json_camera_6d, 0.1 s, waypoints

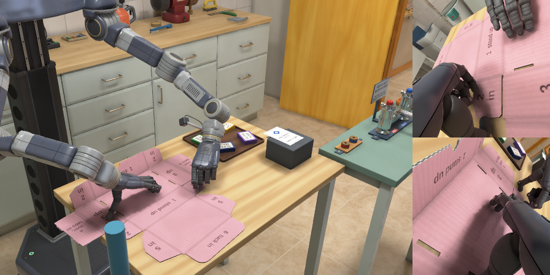R -216 198 1181, 9 89 45, 62 -40 67, 96, tips 14 -37 105, 21 130 107, 5 127 109, -13 131 105, -30 124 84. L -20 148 1269, -4 92 38, 28 -36 89, 26, tips 15 -18 108, 16 -73 108, 6 -44 75, -10 -40 66, -21 -39 59. Base. Camera 741, 1 -88 -48
{"right": {"position": [-0.216, 0.198, 1.181], "rotation": [-0.780, -0.220, 0.586, 0.620, -0.401, 0.675], "gripper": 0.096, "thumb": [0.014, -0.037, 0.105], "index": [0.021, 0.130, 0.107], "middle": [0.005, 0.127, 0.109], "ring": [-0.013, 0.131, 0.105], "little": [-0.030, 0.124, 0.084]}, "left": {"position": [-0.020, 0.148, 1.269], "rotation": [-0.959, -0.142, 0.246, 0.281, -0.360, 0.890], "gripper": 0.026, "thumb": [0.015, -0.018, 0.108], "index": [0.016, -0.073, 0.108], "middle": [0.006, -0.044, 0.075], "ring": [-0.010, -0.040, 0.066], "little": [-0.021, -0.039, 0.059]}, "base": [0.000, 0.000, 0.000]}

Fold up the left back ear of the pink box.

{"right": {"position": [-0.220, 0.213, 1.190], "rotation": [-0.785, -0.242, 0.570, 0.618, -0.365, 0.696], "gripper": 0.096, "thumb": [0.012, -0.031, 0.110], "index": [0.022, 0.130, 0.107], "middle": [0.007, 0.111, 0.118], "ring": [-0.013, 0.131, 0.105], "little": [-0.031, 0.125, 0.084]}, "left": {"position": [-0.025, 0.147, 1.261], "rotation": [-0.957, -0.148, 0.250, 0.287, -0.353, 0.891], "gripper": 0.023, "thumb": [0.016, -0.020, 0.106], "index": [0.016, -0.073, 0.108], "middle": [0.006, -0.044, 0.075], "ring": [-0.009, -0.040, 0.066], "little": [-0.021, -0.039, 0.059]}, "base": [0.000, 0.000, 0.000]}
